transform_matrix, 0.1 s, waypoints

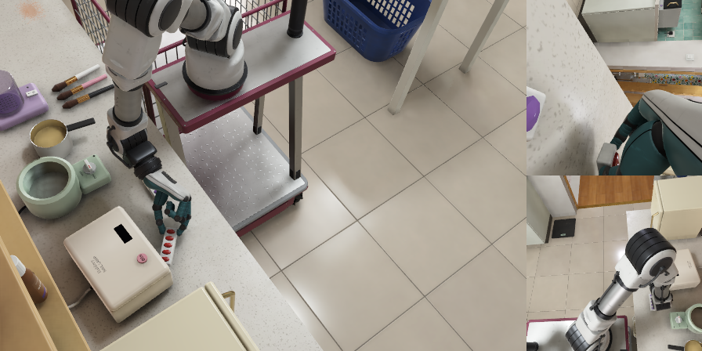R 593 -428 37, 60 -51 -62, 64 77 -1, 12, tips 15 28 124, 15 65 125, 6 45 63, -10 42 56. Camera 1115 -627 1121, -41 36 -84, 58 81 6
matrix: -0.480 0.636 0.604 0.593 0.386 0.771 -0.506 -0.428 -0.788 -0.009 -0.616 0.037; gripper: 0.012; thumb: 0.015 0.028 0.124; index: 0.015 0.065 0.125; middle: 0.006 0.045 0.063; ring: -0.010 0.042 0.056

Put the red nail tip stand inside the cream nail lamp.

matrix: -0.289 0.884 0.367 0.601 0.531 0.467 -0.707 -0.459 -0.796 -0.010 -0.605 0.034; gripper: 0.000; thumb: 0.016 0.044 0.119; index: 0.018 0.049 0.120
